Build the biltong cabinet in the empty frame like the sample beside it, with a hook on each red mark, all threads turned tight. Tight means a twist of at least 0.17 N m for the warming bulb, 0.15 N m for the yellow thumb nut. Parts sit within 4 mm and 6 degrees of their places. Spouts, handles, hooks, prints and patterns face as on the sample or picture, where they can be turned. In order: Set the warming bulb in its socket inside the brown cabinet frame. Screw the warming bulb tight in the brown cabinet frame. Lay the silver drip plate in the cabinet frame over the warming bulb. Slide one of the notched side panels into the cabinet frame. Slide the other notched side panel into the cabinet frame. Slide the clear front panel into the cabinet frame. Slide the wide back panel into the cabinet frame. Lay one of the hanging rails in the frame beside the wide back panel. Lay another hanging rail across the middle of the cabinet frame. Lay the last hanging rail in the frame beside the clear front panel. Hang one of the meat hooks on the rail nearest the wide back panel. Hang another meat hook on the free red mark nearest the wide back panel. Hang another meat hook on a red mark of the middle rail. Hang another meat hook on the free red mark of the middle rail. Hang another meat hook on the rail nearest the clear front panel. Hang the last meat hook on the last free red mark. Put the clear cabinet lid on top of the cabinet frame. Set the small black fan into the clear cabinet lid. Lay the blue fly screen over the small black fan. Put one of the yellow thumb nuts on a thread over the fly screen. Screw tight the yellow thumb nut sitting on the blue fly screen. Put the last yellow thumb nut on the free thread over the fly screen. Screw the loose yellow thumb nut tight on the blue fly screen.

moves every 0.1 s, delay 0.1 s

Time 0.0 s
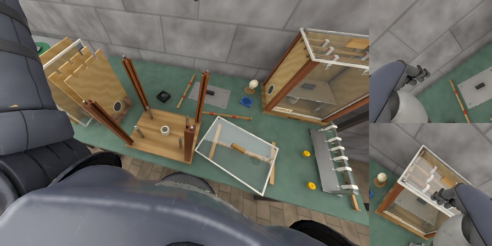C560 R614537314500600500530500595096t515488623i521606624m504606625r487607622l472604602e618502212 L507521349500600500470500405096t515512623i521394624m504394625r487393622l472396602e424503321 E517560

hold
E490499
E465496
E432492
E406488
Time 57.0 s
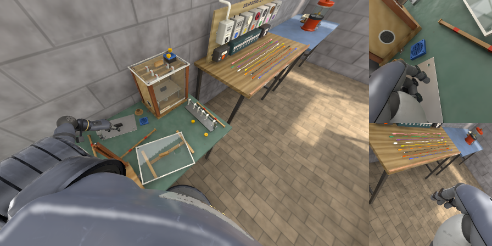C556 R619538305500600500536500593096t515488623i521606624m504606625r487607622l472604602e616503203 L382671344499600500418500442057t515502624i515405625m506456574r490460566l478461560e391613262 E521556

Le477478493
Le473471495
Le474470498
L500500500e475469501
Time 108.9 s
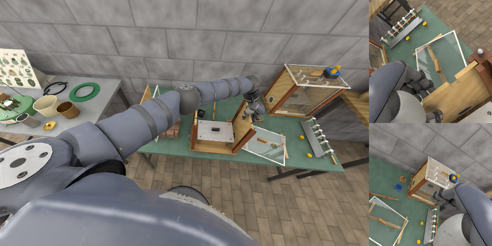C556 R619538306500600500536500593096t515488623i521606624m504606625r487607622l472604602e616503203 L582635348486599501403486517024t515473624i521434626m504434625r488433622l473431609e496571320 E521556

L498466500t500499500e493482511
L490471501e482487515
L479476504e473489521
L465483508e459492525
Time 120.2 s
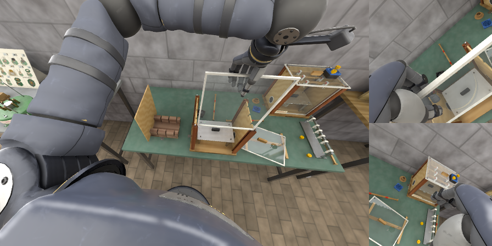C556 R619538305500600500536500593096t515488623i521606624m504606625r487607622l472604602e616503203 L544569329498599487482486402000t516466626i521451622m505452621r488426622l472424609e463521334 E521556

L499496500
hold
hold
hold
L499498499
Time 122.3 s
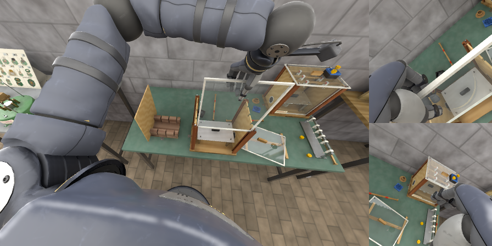C556 R619538305500600500536500593096t515488623i521606624m504606625r487607622l472604602e616503203 L544574329498599487483487402000t516466626i521451622m505452621r488426622l472424609e463523334 E521556

hold
L500506499
L500515499
L500526499e502511503
L499534500e503515504
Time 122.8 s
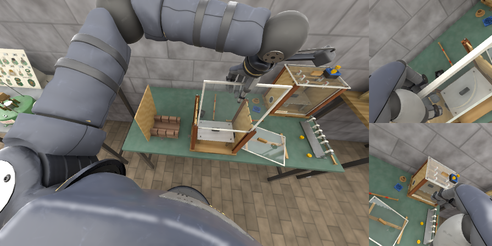C556 R619538305500600500536500593096t515488623i521606624m504606625r487607622l472604602e616503203 L544578329498599487483487402000t516466626i521451622m505452621r488426622l473424609e464525335 E521556

L499540500e502519505
L499541500e504521504
L500542499e506521503
L500542499
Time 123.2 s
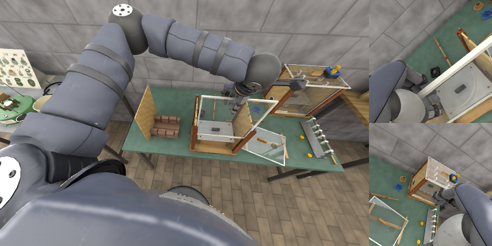C556 R619538305500600500536500593096t515488623i521606624m504606625r487607622l472604602e616503203 L544595329498599487483487402000t516466626i521451622m505452621r488426622l473424609e465533337 E521556

L500542499
L499542500
L499542500e506523500
L500541499e508524499
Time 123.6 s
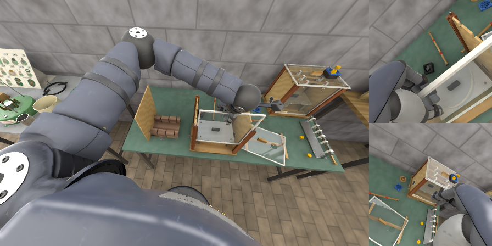C556 R619538305500600500536500593096t515488623i521606624m504606625r487607622l472604602e616503203 L544615329498599487483487402000t516466626i521451622m505452621r488426622l473424609e467544338 E521556

L500540499e508523498
L499537500e505522498
L499530500e504518498
L500520499
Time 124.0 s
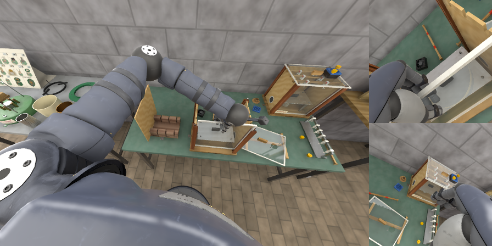C556 R619537305500600500536500593096t515488623i521606624m504606625r487607622l472604602e616503203 L544633329498599487483487402000t516466626i521451622m505452621r488426622l473424609e470554337 E521556

L500512499
L499507499
L500504500
L500503500
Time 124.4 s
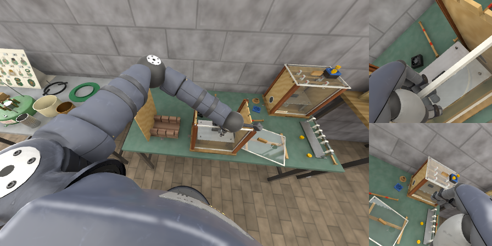C556 R619538305500600500536500593096t515488623i521606624m504606625r487607622l472604602e616503203 L544641329498599487483487402000t516466626i521451622m505452621r488426622l473424609e471559337 E521556

hold
L499499499
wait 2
L499501500t497494497i499501499m500500499
Lt499498500i500501500m500500499
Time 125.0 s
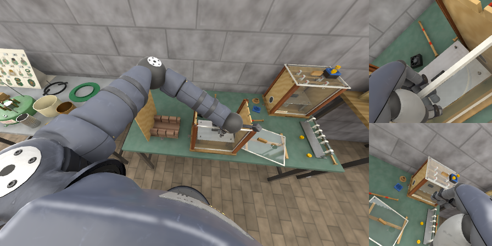C556 R619538305500600500536500593096t515488623i521606624m504606625r487607622l472604602e616503203 L544642329498599487483487402000t516466626i521451622m505452621r488426622l473424609e471560337 E521556

Lt500501500i500499500m500499500r500499500l500499500
Lt500501500i501499500m500499500r500497500l500497500
Lt500502500i500497500m500497501r500496500l500496500
Lt500503500i500497500m500497501
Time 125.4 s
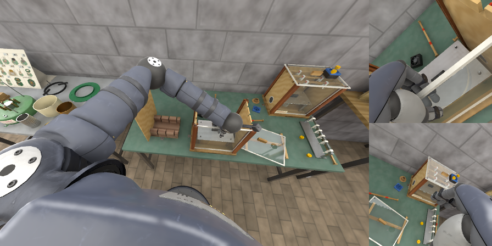C556 R619538306500600500536500593096t515488623i521606624m504606625r487607622l472604602e616503203 L544642329498599487483487402004t516469627i522449623m505450621r488424622l472422610e471560337 E521556

Li500497500m500498500r500501500l500501500
Lt500501499i500497501m500498501r500503500l500503500
Lt500498499i500497502m499496503r500505500l500505500
Lt500497498i500496502m499495503r500506500l500505500
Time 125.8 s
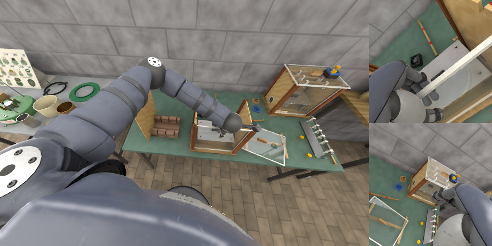C556 R619538306500600500536500593096t515488623i521606624m504606625r487607622l472604602e616503203 L544642329498599487483487402010t516471626i522445623m505447622r488424622l472423609e471560337 E521556

Lt499497498m499495502r500507500l500506500
Lt499498499i500498501m500497501r500507500l500506500
Lm500498501r500507500l500506500
Lt500499500r500507500l500506500
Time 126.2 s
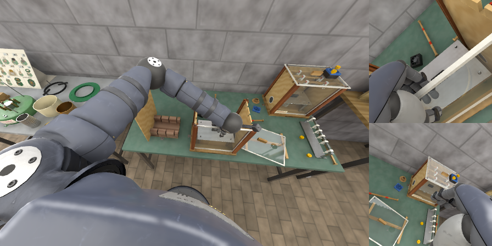C556 R619538306500600500536500593096t515488623i521606624m504606625r487607622l472604602e616503203 L544642329498599487483487402012t515468624i522441625m504441625r488433622l472430610e471560337 E521556

Lt500498500r500506500l500507500
hold
hold
hold
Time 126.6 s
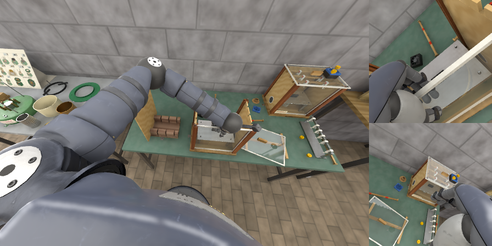C556 R619538306500600500536500593096t515488623i521606624m504606625r487607622l472604602e616503203 L544642329498599487483487402011t515467625i522441626m504441625r488439622l472438610e471560337 E521556

L500500501
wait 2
L500501500t500498499
Lt500497499
L500496500t500504499i500493500m500493500r500494500l500493500
L500488501t500506499
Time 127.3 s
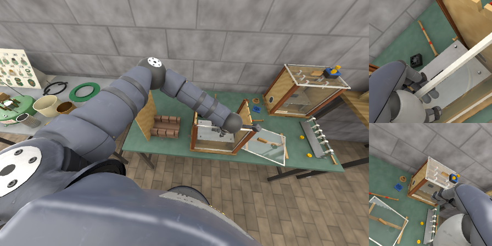C556 R619538306500600500536500593096t515488623i521606624m504606625r487607622l472604602e616503204 L544642329498599487483487402012t515467624i522441626m504440625r488439622l472438610e471560337 E521556

L500479501t500506500
L500472500r500498500e498481502
L500468499t500501501e498477502
L500467499
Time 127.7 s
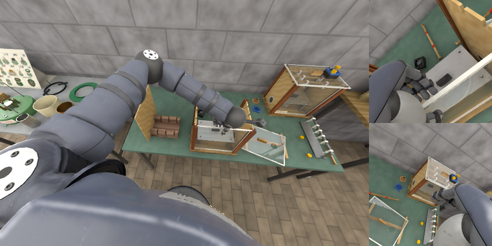C556 R619538306500600500536500593096t515488623i521606624m504606625r487607622l472604602e616503203 L544633329498599487483487402025t515473624i522434626m504434625r488434622l472431610e470555337 E521556

L496467501500502501500
L491467505500504500500
L481470510500507500500
L470472516500511500500
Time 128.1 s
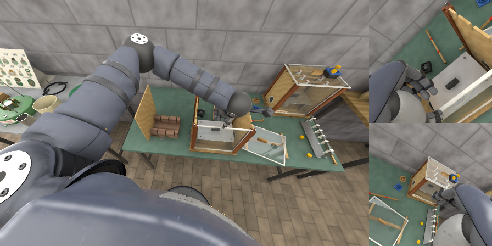C556 R619537306500600500536500593096t515488623i521606624m504606625r487607622l472604602e616503204 L542618331498599488479488403024t515473625i522434626m504434625r488433622l472431610e465546339 E521556

L462474520499514500500e447480504
L459476521499516500500e443482500
L459479521500517500500e441487496
L460483520500518501500e441494493
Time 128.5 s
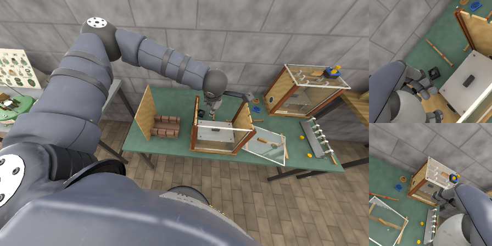C556 R619538306500600500536500593096t515488623i521606624m504606625r487607622l472604602e616503203 L526608339495599488459487410024t515473625i522434626m504434625r488433622l472431610e444539340 E521556

L461487519500518501500e444497489
L461490518500518500500e446499485
L461493516499519500500e450503483
L461496516500519500500e453504481
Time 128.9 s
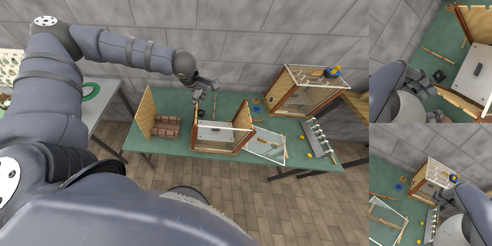C556 R619538305500600500536500593096t515488623i521606624m504606625r487607622l472604602e616503203 L509602347492599490437487424024t515473625i522434626m504434625r488433622l472431610e420537336 E521556

L461500515500518500500
L462502514500518501500
L462503514500519501500
L462505514500519500500
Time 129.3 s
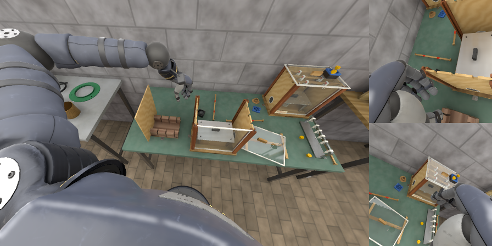C556 R619538306500600500536500593096t515488623i521606624m504606625r487607622l472604602e616503203 L492602354489599493418487444024t515473625i522434626m504434625r488433622l472431610e401540328 E521556

L462506514500519500500
L461507514500519501500
L460508515500519501500
L460509516500519500500
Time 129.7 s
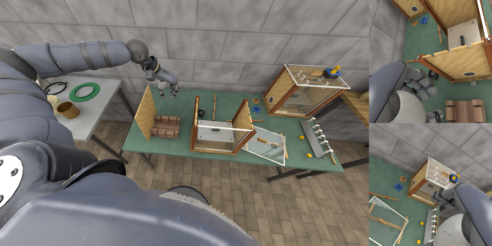C556 R619538306500600500536500593096t515488623i521606624m504606625r487607622l472604602e616503203 L475605360487599496406487468024t515473625i522434626m504434625r488433622l472431610e390544320 E521556

L459510517500518500500e489505489
L457512517500518501500e492504492
L455513518501518501500e495506495
L455515519500517500500e497504496
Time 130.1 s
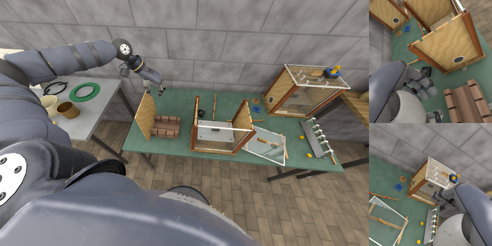C556 R619538306500600500536500593096t515488623i521606624m504606625r487607622l472604602e616503203 L457610368486599499401486494024t515473625i522434626m504434625r488433622l472431610e385548315 E521556

L459516517500515500500
L466516514501512500500
L476516510500508501500
L487514506500505501500
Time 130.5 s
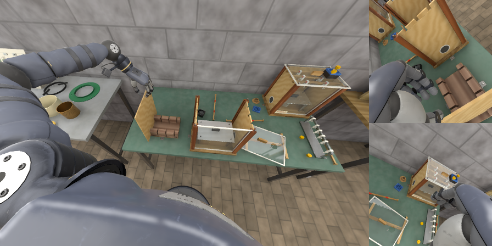C556 R619537305500600500536500593096t515488623i521606624m504606625r487607622l472604602e616503203 L441616375487599502402487513024t515473625i522434626m504434625r488433622l472431610e384550314 E521556

L495510502
L498505501
hold
L500500500500501500500
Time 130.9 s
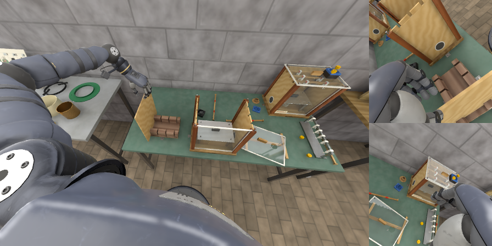C556 R619537306500600500536500593096t515488623i521606624m504606625r487607622l472604602e616503203 L438620376487599502402486517024t515473625i522434626m504434625r488433622l472431610e385551315 E521556

hold
hold
L500508500
L499518500
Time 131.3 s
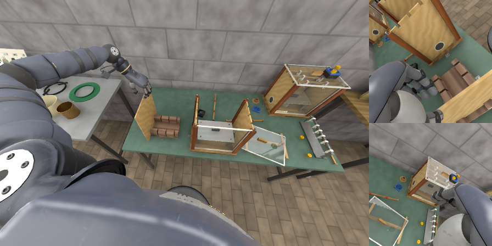C556 R619537306500600500536500593096t515488623i521606624m504606625r487607622l472604602e616503203 L438620376487599503402486518024t515473625i522434626m504434625r488433622l472431610e386551316 E521556

L499526501
L499531501
L500532500
L500530500
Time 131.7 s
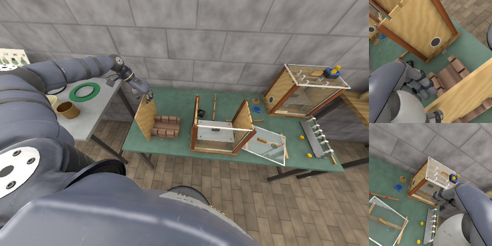C556 R619537306500600500536500593096t515488623i521606624m504606625r487607622l472604602e616503203 L438632376487599502403486518024t515473625i522434626m504434625r488433622l472431610e387554317 E521556

L501524500
L500517500e504504503
L500512499e504501504
L500509500
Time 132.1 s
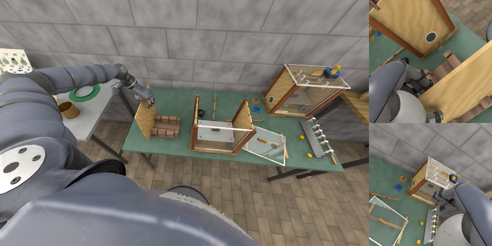C556 R619537305500600500536500593096t515488623i521606624m504606625r487607622l472604602e616503203 L438642376486599502403486518024t515473625i522434626m504434625r488433622l472431610e390558319 E521556

L500506500
L500502500
hold
hold
Lt501486499i500511499m500512498r500492500l500493500
